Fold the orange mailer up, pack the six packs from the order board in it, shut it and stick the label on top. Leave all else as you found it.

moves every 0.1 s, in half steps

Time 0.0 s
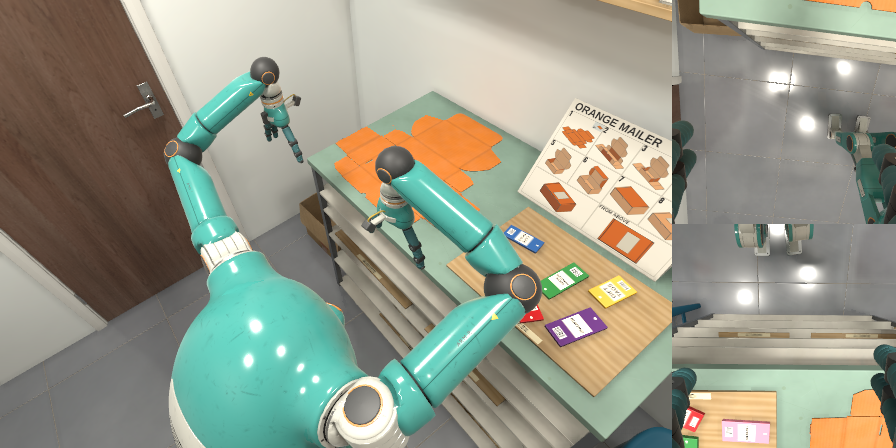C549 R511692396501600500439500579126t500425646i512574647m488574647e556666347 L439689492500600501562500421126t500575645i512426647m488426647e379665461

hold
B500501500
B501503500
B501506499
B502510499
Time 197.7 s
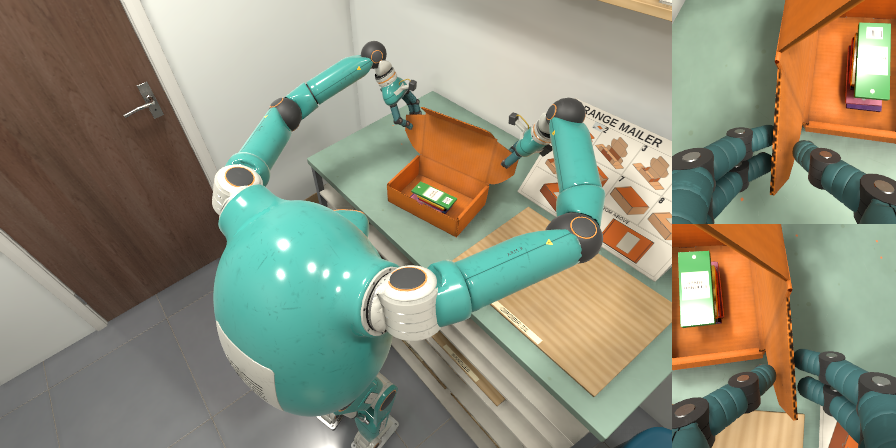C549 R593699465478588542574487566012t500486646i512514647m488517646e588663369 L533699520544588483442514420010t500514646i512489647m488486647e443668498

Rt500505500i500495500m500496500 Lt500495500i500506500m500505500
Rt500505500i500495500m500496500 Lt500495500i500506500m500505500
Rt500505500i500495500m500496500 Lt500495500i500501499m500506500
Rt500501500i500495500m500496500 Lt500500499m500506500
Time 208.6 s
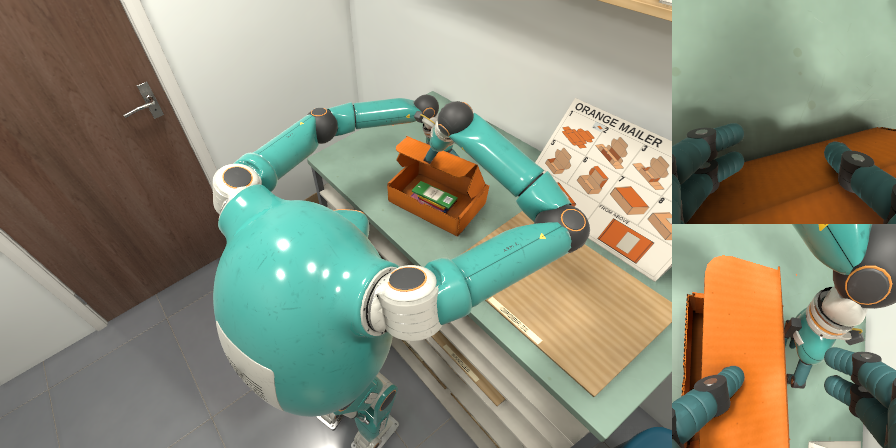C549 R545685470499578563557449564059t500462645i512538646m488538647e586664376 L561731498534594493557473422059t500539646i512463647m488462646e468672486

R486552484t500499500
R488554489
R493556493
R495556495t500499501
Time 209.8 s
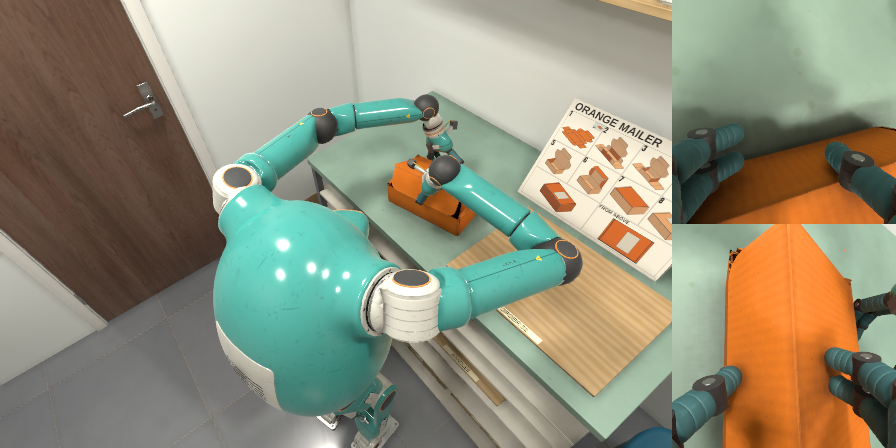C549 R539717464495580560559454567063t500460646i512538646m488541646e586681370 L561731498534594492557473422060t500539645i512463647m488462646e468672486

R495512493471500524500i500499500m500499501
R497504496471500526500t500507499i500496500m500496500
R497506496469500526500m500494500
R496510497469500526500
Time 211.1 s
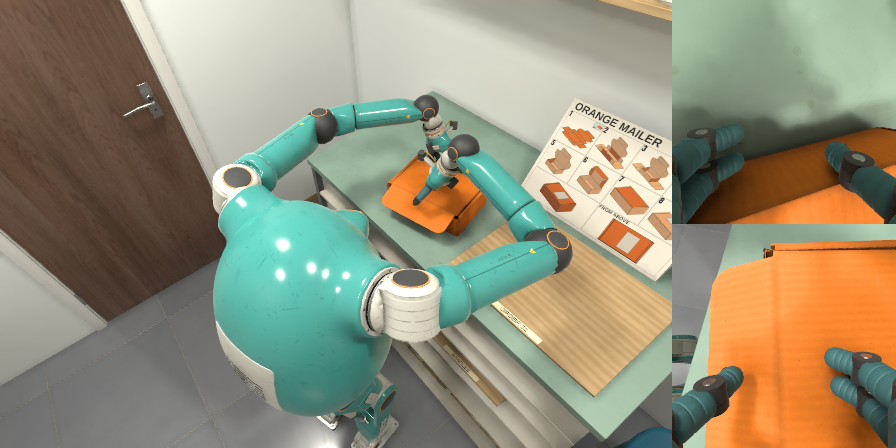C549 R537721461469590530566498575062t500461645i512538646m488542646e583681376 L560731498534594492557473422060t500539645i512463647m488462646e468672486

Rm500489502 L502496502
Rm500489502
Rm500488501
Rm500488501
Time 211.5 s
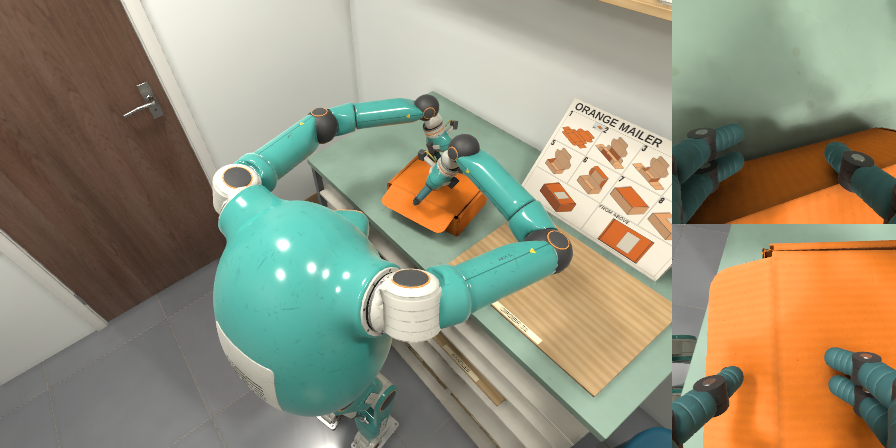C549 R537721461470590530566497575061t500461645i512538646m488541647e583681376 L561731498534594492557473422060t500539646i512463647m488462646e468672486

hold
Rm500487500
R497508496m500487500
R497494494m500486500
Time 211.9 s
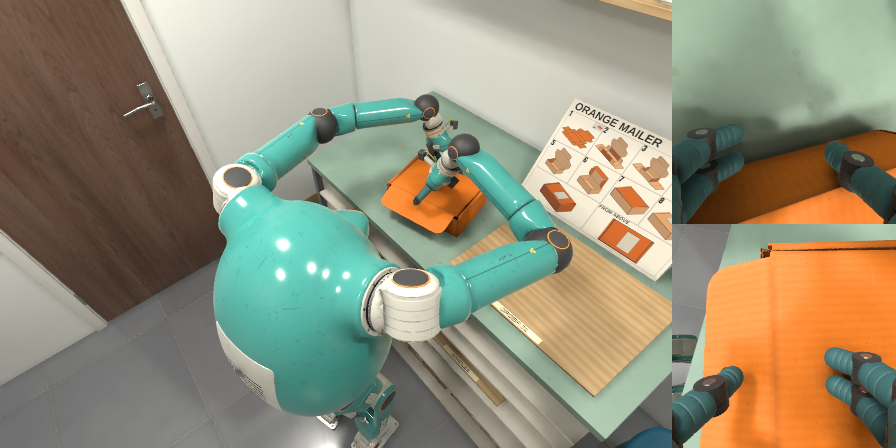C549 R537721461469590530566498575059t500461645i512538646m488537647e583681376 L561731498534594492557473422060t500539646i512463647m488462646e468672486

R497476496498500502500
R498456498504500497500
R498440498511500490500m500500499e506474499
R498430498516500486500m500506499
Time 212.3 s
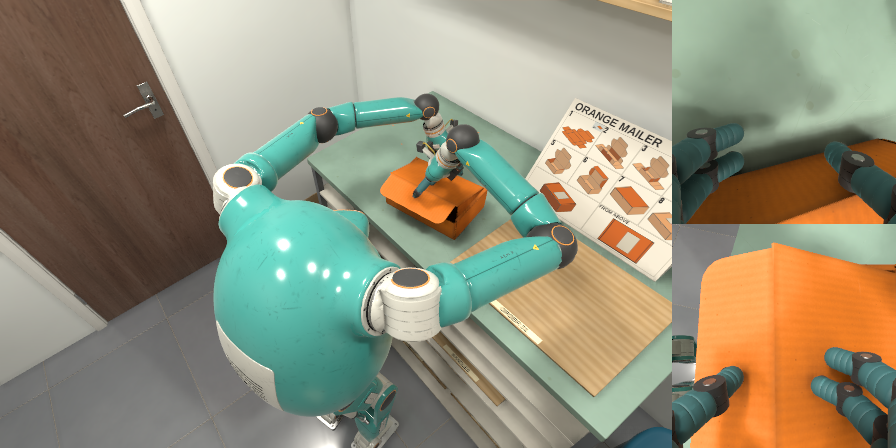C549 R536711460473590534566491575055t500461645i512538646m488528647e584677376 L561730498534594492557473422060t500539646i512463647m488462646e468671487

R498426498518500483500m500509500
R500420500520500483500m500508500
R500430498518500483500
R500446498514500486500m500503500
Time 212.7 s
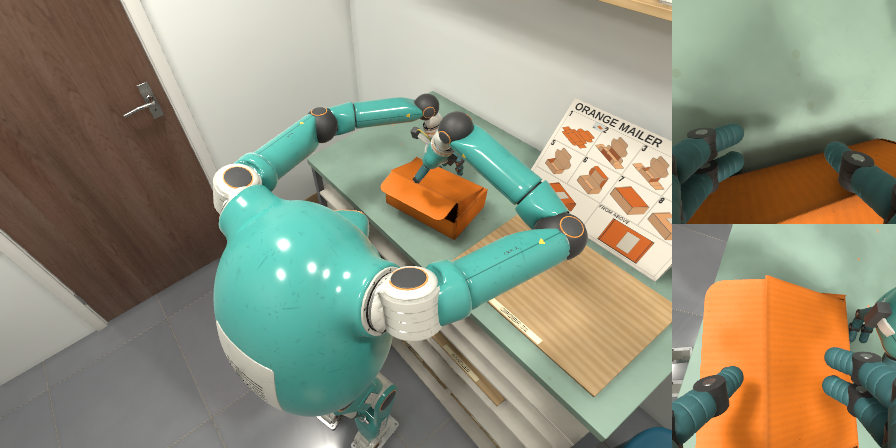C549 R536695460485587546564473572059t500461645i512538646m488537647e586668375 L561730498535594492557473422060t500539646i512463647m488462646e468671487

R500464500509500493500
R500486500504500497500
R500500500
hold
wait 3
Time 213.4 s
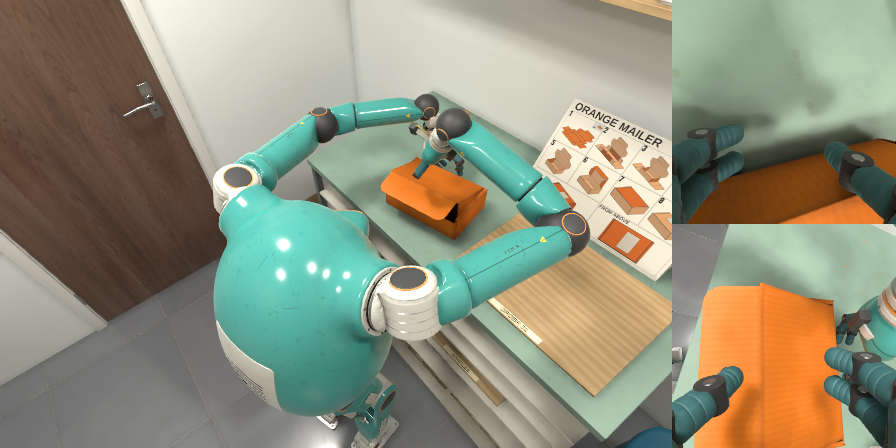C549 R536692460487586549563469571060t500461645i512538646m488538647e586666375 L561730498534594492557473422060t500539646i512463647m488462646e468672487

hold
R500502500
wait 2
Re501486496
Re504458487
R500500500e506434483
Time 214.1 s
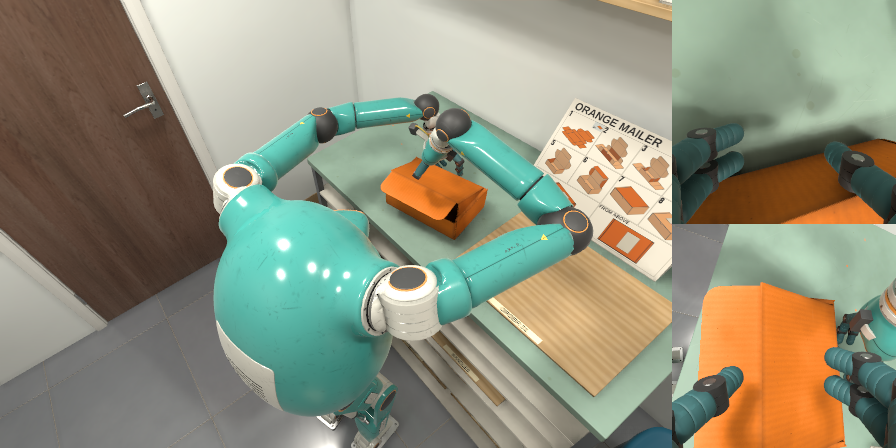C549 R536692460487586549563469571060t500461645i512538646m488538647e586662374 L561730498534594492557473422060t500539646i512463647m488462646e468671486

Re502430482
Re498430484
Re494430485
R500502500500500500500e490436489
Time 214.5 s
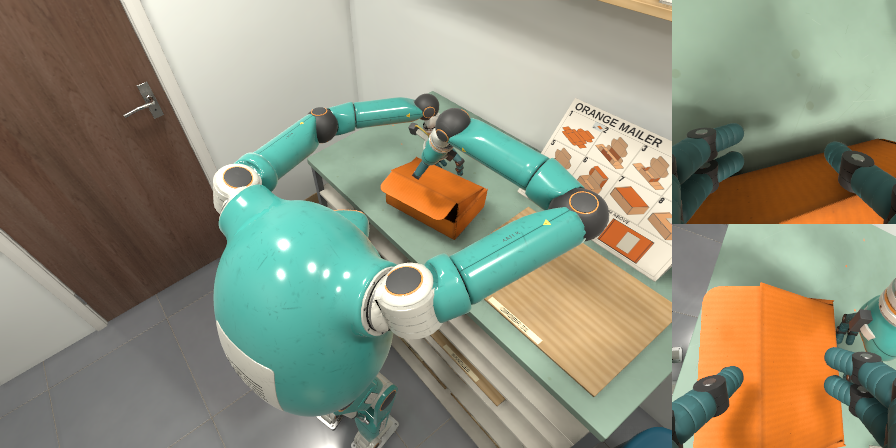C549 R536692460487586549563470571060t500461645i512538646m488538647e586647371 L561731498534594492557473422060t500539646i512463647m488462646e468672487

Re487434490
Re483434492
Re481438492
Re477440495
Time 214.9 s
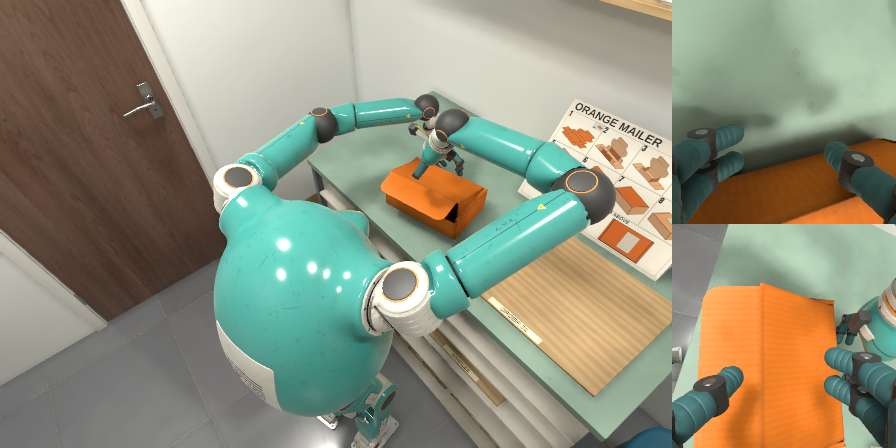C549 R536692460487586549563469571060t500461645i512538646m488538647e583633369 L561731498534594492557473422060t500539646i512463647m488462646e468672487

Re473440496
R498502500e472444500
R496502497500500498500t500505500i500495500m500495500e470446500
R483512482505502489500t500512500i500488500m500488500e471452498
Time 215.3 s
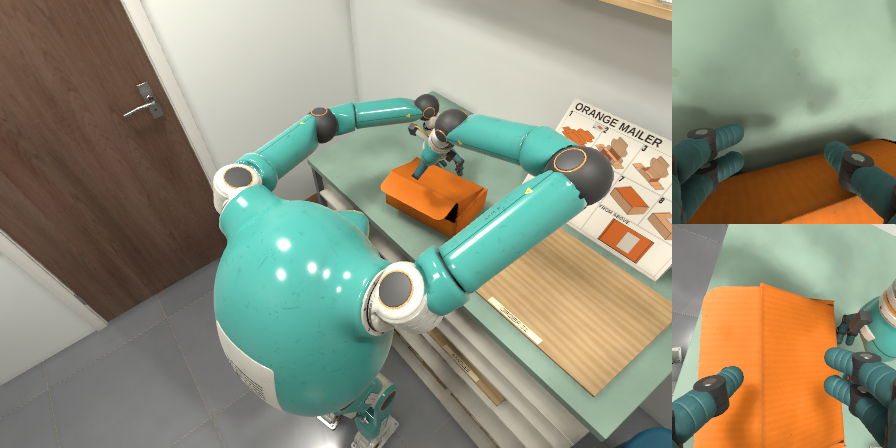C549 R536692460487586549564469571059t500461645i512538646m488538647e577621368 L561731498534594492557473422060t500539646i512463647m488462646e468672487

R469518468512504482500i500488500m500488500e471456498
R455528452515506476500t500511500i500488500m500488500e471464508
R446536443516506472500t500511500i500488500m500488500
R444542443520506469500t500511500i500489500m500489500 L500500498
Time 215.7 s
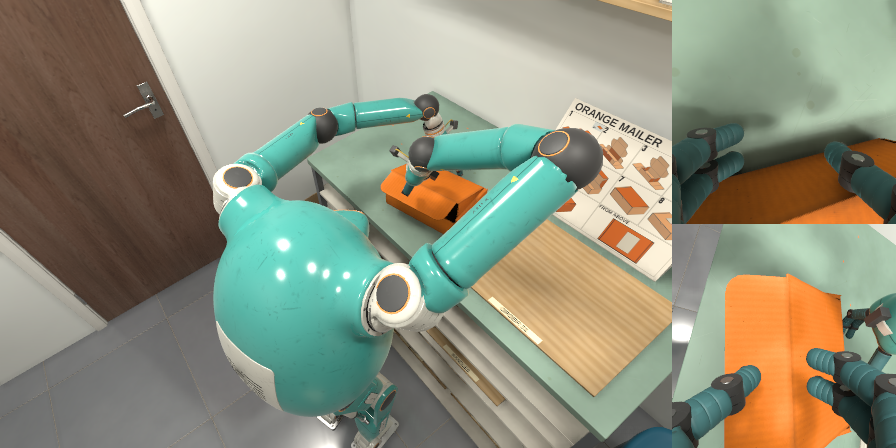C549 R529696452501583556560455566033t500474645i512524647m488524647e571613370 L561731498534594492557473422060t500539646i512463647m488462646e468672486

R447546451522508471500t500506499i500495499m500495499e457504582
R458542469519504479500t500501500i500498500m500498500e406462585 L499502496
R476532489513502488500t500503499i500497499m500496499e341408566 L499500494500502500500
R493530495507502491500t500514495i500489496m500488496e283396553 L497498492
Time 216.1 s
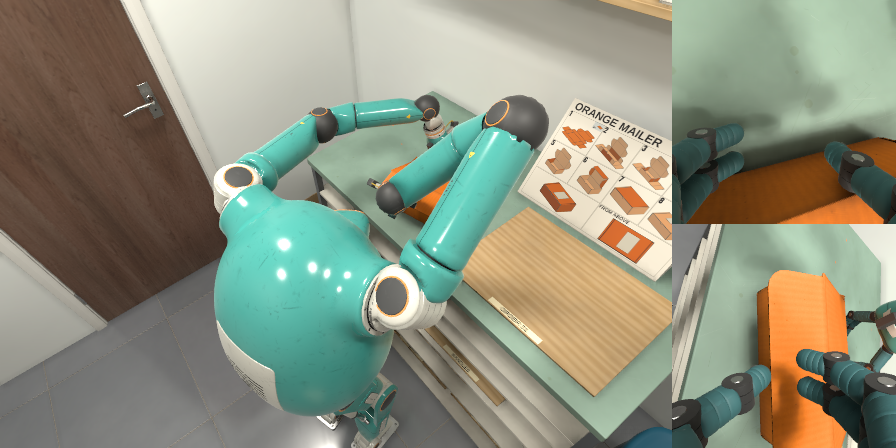C549 R519706444517571568551435556018t500482645i512517646m488517646e551605386 L561731497534594492556473422060t500539646i512463647m488462646e468672487

R503530496505504491500t500500501i500500501m500499500e274434546 L497500492
R507532495505504493500t500506498i500494498m500494498e314482543 L499502492
R506540497507504493500t500494503i500504502m500505502e394528553 L501502490500502500500
R504536499507502493500e466542549 L501498492
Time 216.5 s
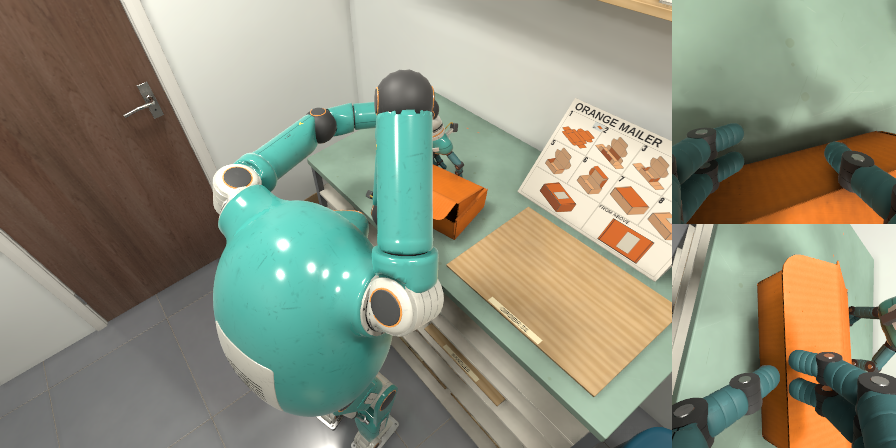C549 R520711444522567570548430552006t500488643i512512645m488511645e514599397 L560731495534594492556473422060t500539646i512463647m488462646e467672487

R500520500t500496502e497526527
hold
hold
hold
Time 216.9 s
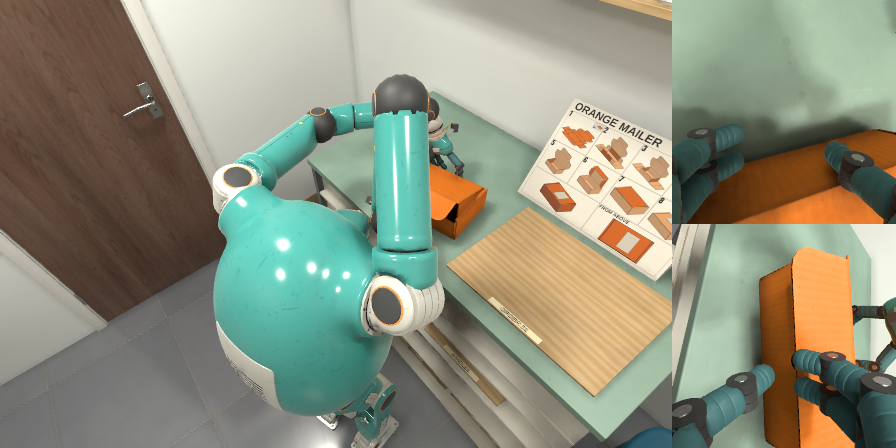C549 R520715444524565572547427550014t500484645i512515646m488515646e513603400 L560731495534594492555473421060t500539646i512463647m488462646e467671487

hold
hold
hold
hold
R509494509502500498500e512498496
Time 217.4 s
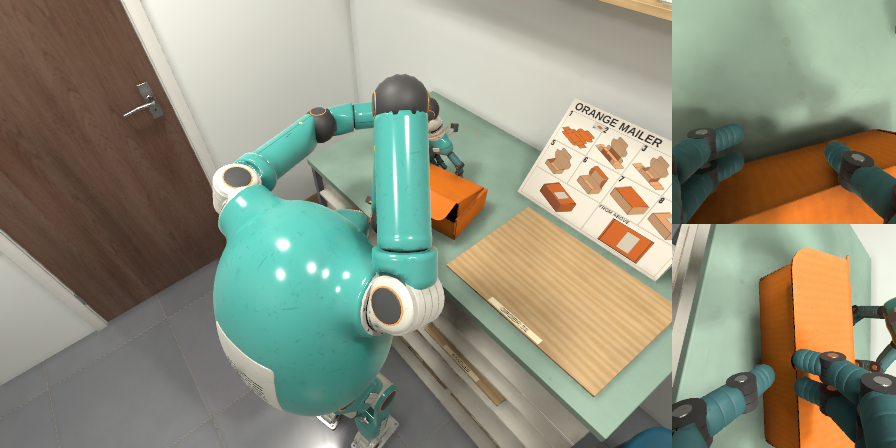C549 R520715444524565572547427550014t500484645i512515646m488515646e513603400 L560731495534594492555473421060t500539646i512463647m488462646e467671487

R516490516e523494493
R519488518502500498500e539494491
R517482518502500498500e545494488
R514474516504502497500e542490480
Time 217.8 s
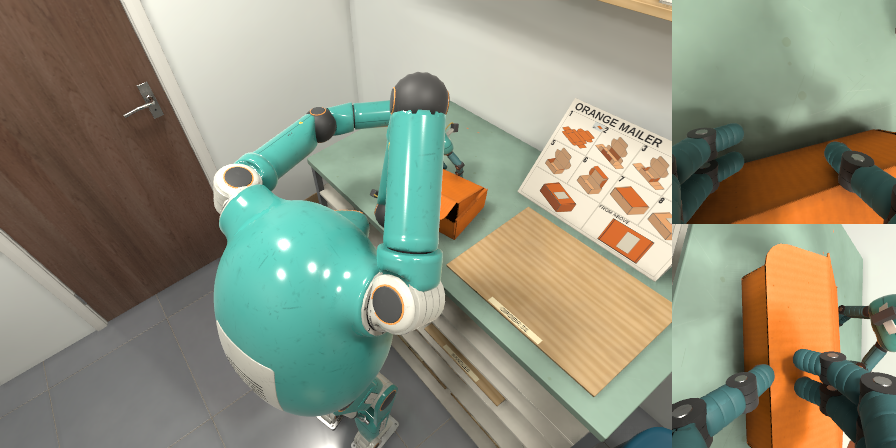C549 R524711448526563573545425549014t500484645i512515646m488515646e521602398 L560731495534594492555473421060t500539646i512463647m488462646e467672487

R512468515506500497500e537486477
R512468515507500495500e538490481
R517470518509500491500e538496485
R519476522513500488500e536508497
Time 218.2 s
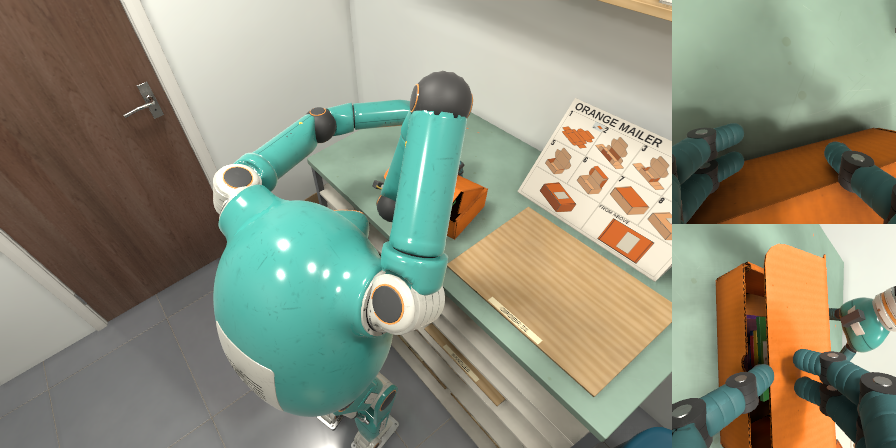C549 R527704451529558576541421544014t500484645i512515646m488515646e529600394 L560731495534594492555473421059t500539645i512463647m488462646e467672487

R519484522514500486500e532520510
R519494522520500481500e526540531
R519504520522500481500
R512506513515500488500 Lt500501500
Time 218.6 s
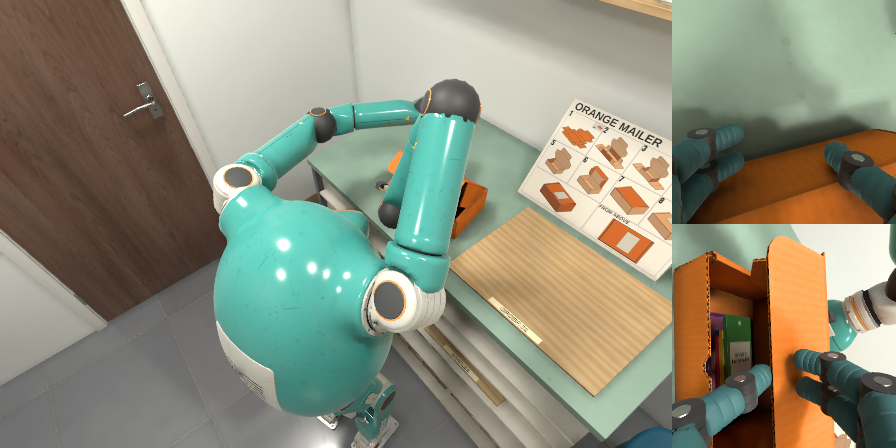C549 R531703455535544583531411534015t500483646i512515646m488516646e534607399 L560731495534594492555473421059t500539645i512463647m488462646e467672487

hold
hold
Rm500499500
R500502502500500500500
Rt500490500m500499500
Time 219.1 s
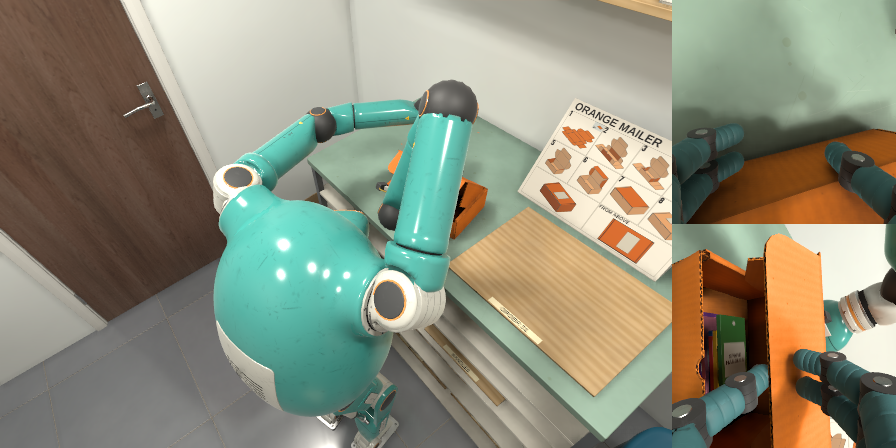C549 R532703455536542584530410532015t500483646i512515646m488516646e533608400 L560731495534594492555473421060t500539645i512463647m488462646e467672487

Rt500482499m500500501
Rt500481499m500501500
Rt500484499m500500499
Rt500494500m500499499
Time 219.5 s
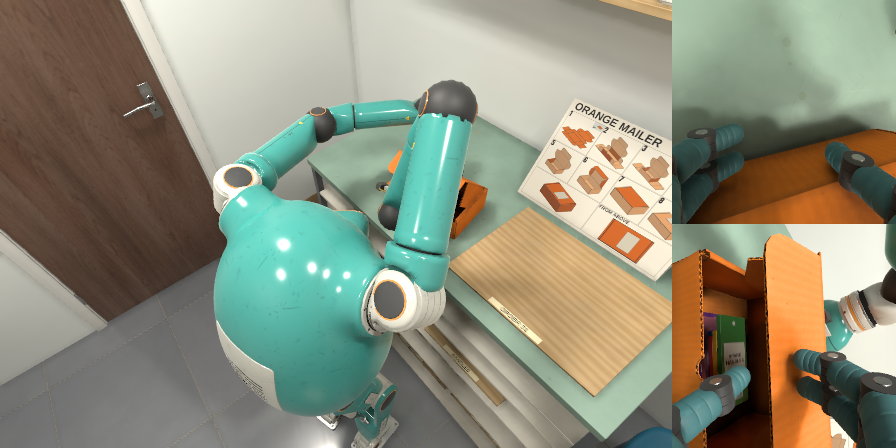C549 R532703456536542584530410532035t500464645i512515646m488517647e533608400 L560731495534594492555473421060t500539645i512463647m488462646e467672487

Rm500499500
Rt500502501
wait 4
R504508503495500505500
R507516507489500512500e538502485
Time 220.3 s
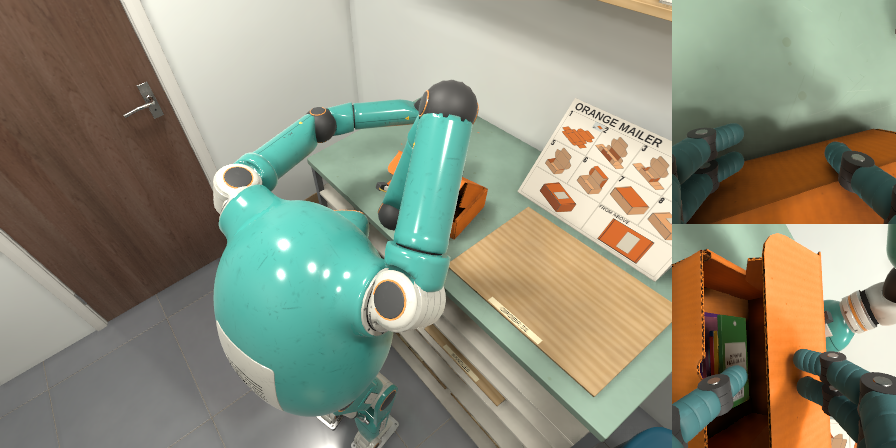C549 R532704456535543583531411533035t500464646i512515646m488517647e534608400 L560731495534594492555473421060t500539645i512463647m488462646e467672487

R509522509486500514500e560510480
R509526509484500514500e566516479
R509528509484500514500e566518479
R509526509486500514500t500502499e556522482
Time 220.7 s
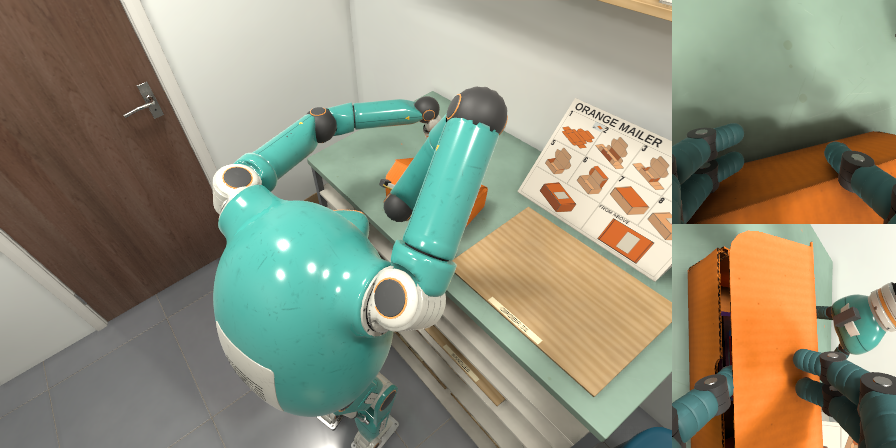C549 R532708457531554579538418541037t500461646i512515646m488516645e546610396 L561730495535594492556473422060t500539646i512463647m488462646e467671487

R512520511489500510500t500507498e539516487
Rt500513497
R512506511499502504500t500519496
Rt500523496
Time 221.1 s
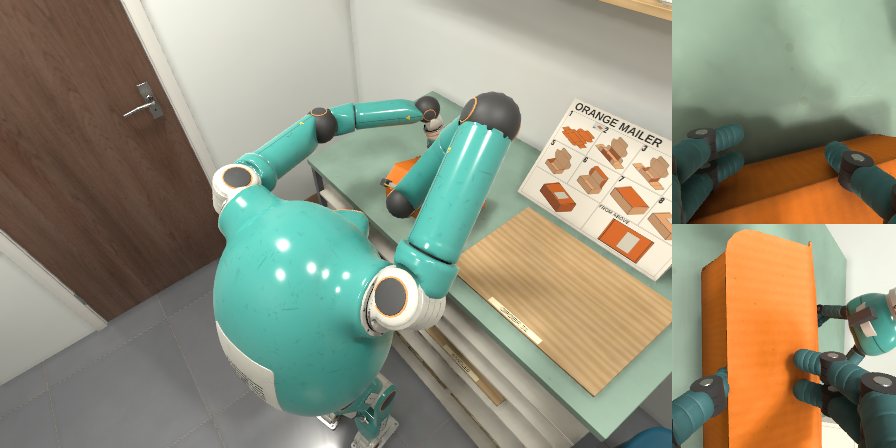C549 R532710456528559575542422546038t500460645i512515646m488514643e550612394 L561730496534594493557473422060t500539646i512463647m488462646e468671486

Rt500525495
Lm500499500
hold
hold
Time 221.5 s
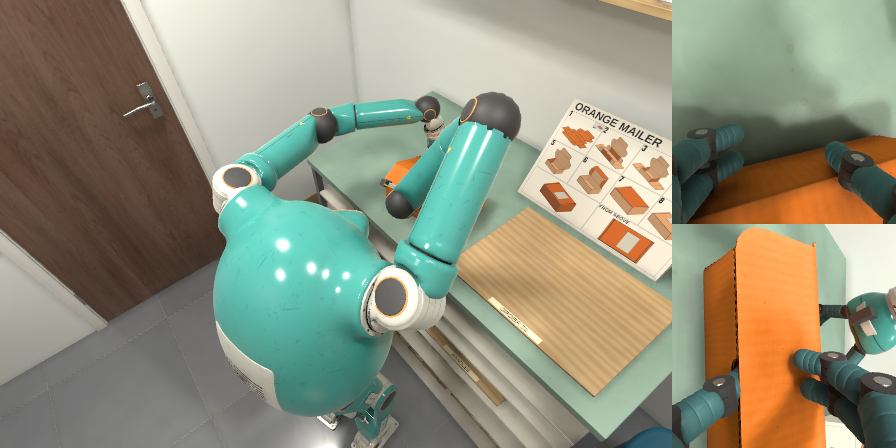C549 R532710456528559576542422546030t500471643i512515646m488519644e550612394 L561730496534594493557473423060t500539646i512463647m488462646e468671486

hold
R509502507498500502500t500495501m500498501
R504498501t500499500m500499500e517502490
R502496502490502503500t500498500i500502500m500501500e520498483
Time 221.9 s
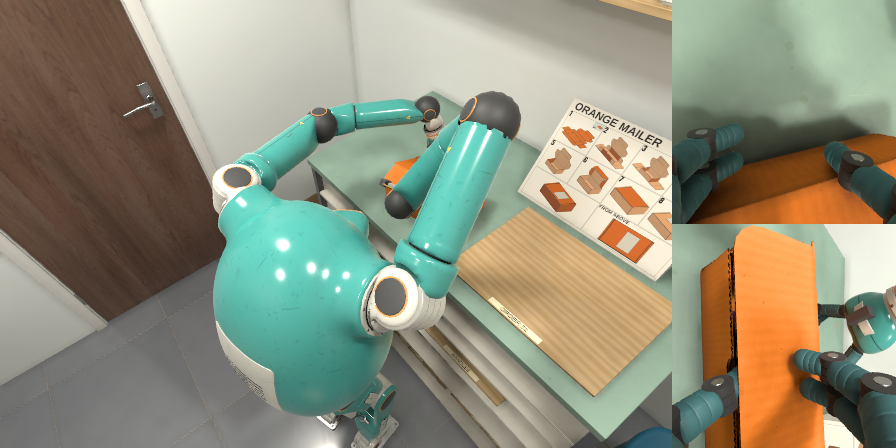C549 R532709456528559576542421545031t500469644i512515646m488519645e550612394 L561730495534594492557473422060t500539646i512463647m488462646e468671487

R502496500483506506500t500500499i500503500m500504500
R504496501477508509500t500499500i500505500m500505501
R506500501473510512500t500494500i500511500m500511501
R508502503471512512500t500483501i500525500m500523502 L498502498500502502500
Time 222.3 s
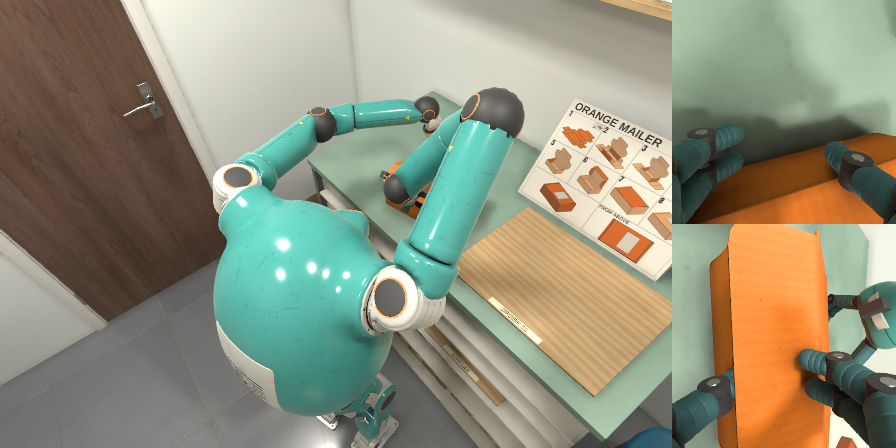C549 R532709455529569566548430553038t500466644i512518646m488523644e548607390 L560730495534594492556473422060t500539646i512463647m488462646e467671487

R510504503472510514500t500472501i500531500m500534501 L500502498498502502500t500501499
R511502505472506516500t500467500i500533500m500540499e488482487 L502502500495502505500
R511498505472504518500t500477500i500528499m500527499e512494484 L502500502493502507500t500501500
R511500505470504520500t500491500i500518499m500512500e531510488 L502500502493500507500t500500501
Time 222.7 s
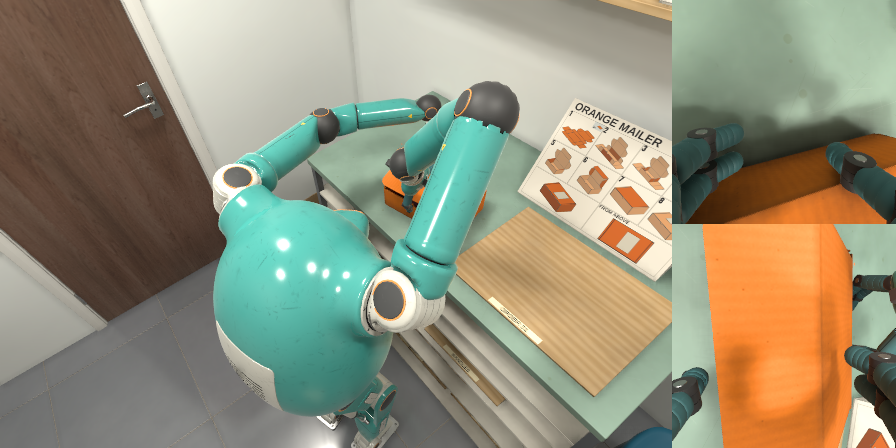C549 R534710456523586546559450563113t500431645i512557647m488565646e546603388 L560731495531594488556472422061t500540645i512463647m488462646e470671485

R511500505470502520500m500501501e547524490 L502500502493500507500t500499501
R508500503474502520500t500503501i500503500 L504498501495500507500
R508504501476502517500t500503500 L502504502495500507500
R504502501485500510500 L500502502
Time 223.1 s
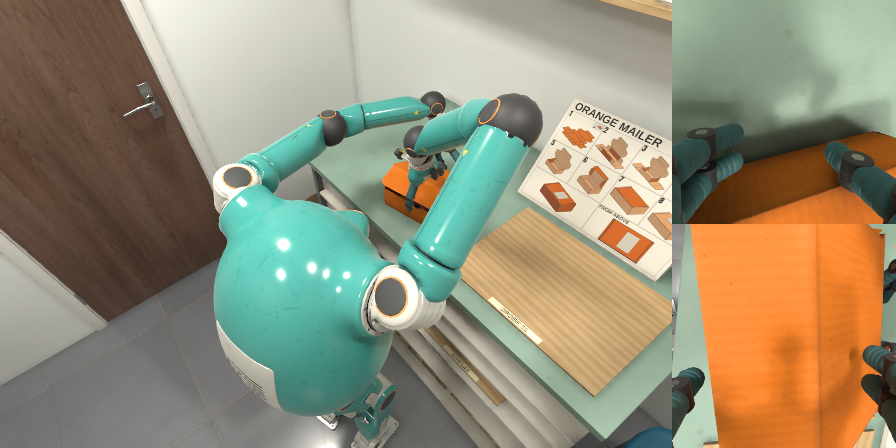C549 R536710456512595530566469569117t500431646i512565646m488566647e556609386 L561731495527595484557471423060t500539646i512463647m488462646e475671482

hold
hold
hold
hold
